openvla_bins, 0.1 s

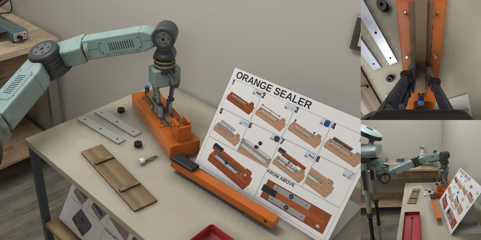R -52 -35 1384, -4 85 53, 91 -19 37, 21. Base. Camera 1630, 3 -84 -53

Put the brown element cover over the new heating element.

128 128 128 128 128 128 76 128 128 128
